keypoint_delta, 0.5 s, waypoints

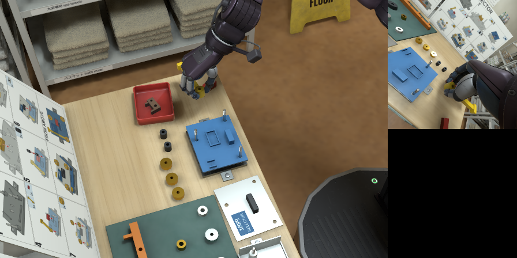R -16 981 806, 0 100 0, -91 0 -41, 13, tips 13 26 104, 19 51 105, 5 51 106, -8 34 49, -18 34 44. Base. Camera 1923, -2 81 58, 100 3 0

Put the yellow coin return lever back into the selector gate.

R532494451481500504518500497t500514496i500495499m500491496r500501497l500500499 B500500500
